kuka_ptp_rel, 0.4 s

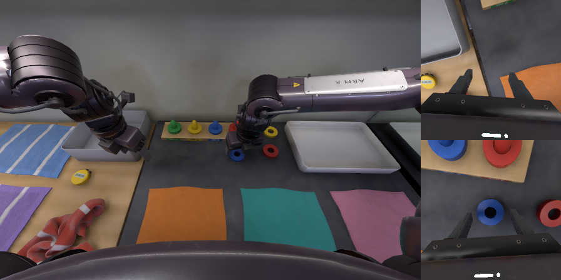R joints 110 34 -113 115 -69 1 158, 453 -106 37, 17 4 -99, 21 -98 0, 75. L joints 138 59 -123 132 -78 19 139, 383 226 131, 9 -3 -100, -34 -94 0, 73. Torso joints 639. Base. Head 0 52. Camera 130 1 523, 61 0 -79, 0 -100 0

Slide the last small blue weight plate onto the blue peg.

R: PTP_REL {A1 0.98, A2 -0.49, A3 -1.41, A4 0.08, A5 1.18, A6 0.38, A7 0.37}
L: PTP_REL {A1 0.07, A2 0.00, A3 0.04, A4 -0.02, A5 -0.06, A6 0.10, A7 -0.02}
